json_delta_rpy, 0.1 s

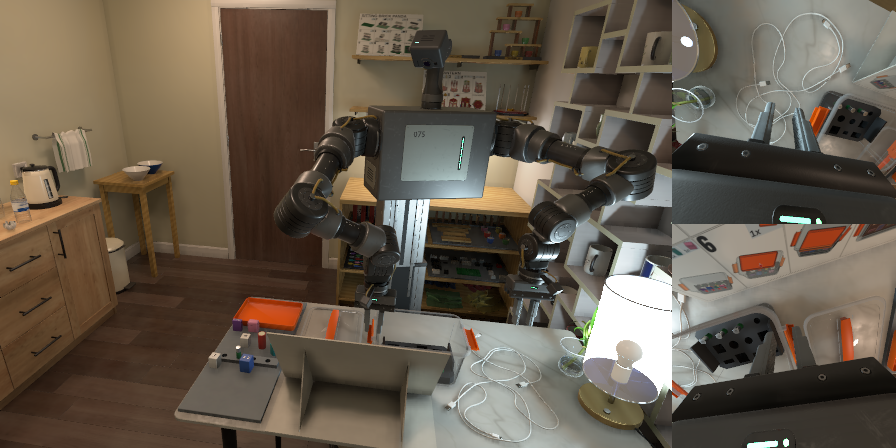R 331 -221 162, 0 0 -100, -37 -93 0, 24. L 448 158 233, 8 -5 -100, -23 -97 3, 26. Base. Camera 1248 -516 838, -92 18 -36, 18 98 3

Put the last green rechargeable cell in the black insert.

{"right": {"position": {"x": -5.7, "y": -23.0, "z": 0.1}, "rotation": {"roll": 0.0, "pitch": 0.0, "yaw": -1.0}}}
